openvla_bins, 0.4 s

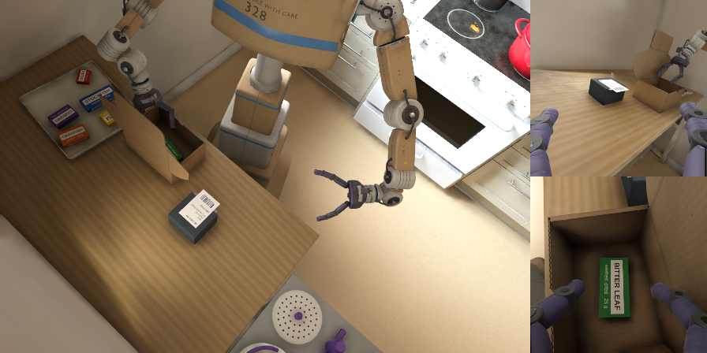R -351 -155 1301, 20 78 60, -78 49 -39, 71, tips 0 -44 146, 0 44 147. L 174 60 1239, -99 2 -12, -4 -99 15, 126, tips 0 75 146, 0 -74 147. Base. Camera 1286, 16 -42 -89

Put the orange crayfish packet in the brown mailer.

75 77 140 116 150 168 146 128 128 128 128 128 128 128 127 128 128 128 128 255 128 128 128 128 128 128 128 128 128
